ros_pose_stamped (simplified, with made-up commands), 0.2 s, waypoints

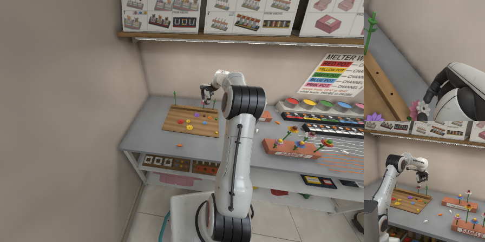R 801 -129 106, 0 0 -100, 100 9 0, 12, tips 25 42 155, 25 87 156, 9 64 89, -15 61 79, -31 59 72. Base. Camera 23 146 689, 70 -8 -71, -12 -99 0
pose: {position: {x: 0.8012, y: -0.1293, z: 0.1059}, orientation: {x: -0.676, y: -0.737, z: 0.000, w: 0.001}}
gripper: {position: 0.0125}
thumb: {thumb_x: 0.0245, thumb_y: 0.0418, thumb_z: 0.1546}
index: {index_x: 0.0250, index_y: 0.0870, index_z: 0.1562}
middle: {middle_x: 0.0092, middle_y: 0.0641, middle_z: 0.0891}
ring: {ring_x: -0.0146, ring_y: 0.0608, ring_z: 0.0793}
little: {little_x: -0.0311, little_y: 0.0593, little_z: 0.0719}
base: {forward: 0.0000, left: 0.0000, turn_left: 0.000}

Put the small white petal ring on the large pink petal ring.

pose: {position: {x: 0.8011, y: -0.1292, z: 0.1043}, orientation: {x: -0.676, y: -0.737, z: 0.000, w: 0.001}}
gripper: {position: 0.0000}
thumb: {thumb_x: 0.0243, thumb_y: 0.0469, thumb_z: 0.1523}
index: {index_x: 0.0253, index_y: 0.0824, index_z: 0.1543}
middle: {middle_x: 0.0092, middle_y: 0.0641, middle_z: 0.0890}
ring: {ring_x: -0.0149, ring_y: 0.0613, ring_z: 0.0790}
little: {little_x: -0.0304, little_y: 0.0592, little_z: 0.0718}
base: {forward: 0.0002, left: 0.0002, turn_left: 0.000}
